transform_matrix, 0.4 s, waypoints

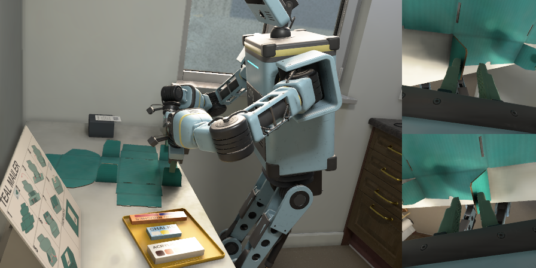R 379 -134 81, -1 44 -90, 4 -90 -44, 28. L 370 85 81, 1 -44 -90, 3 -90 44, 28. Base. Camera 479 1392 636, -14 -94 -31, -99 10 13
right matrix: 0.999 0.038 -0.010 0.379 0.038 -0.896 0.443 -0.134 0.008 -0.443 -0.897 0.081; gripper: 0.028
left matrix: 1.000 0.028 0.013 0.370 0.031 -0.897 -0.440 0.085 -0.001 0.441 -0.898 0.081; gripper: 0.028
base: 0.000 0.000 0.000

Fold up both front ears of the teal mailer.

right matrix: 0.999 0.036 -0.014 0.377 0.039 -0.902 0.430 -0.090 0.003 -0.431 -0.903 0.054
left matrix: 1.000 0.025 0.018 0.371 0.031 -0.903 -0.429 0.041 0.006 0.430 -0.903 0.052
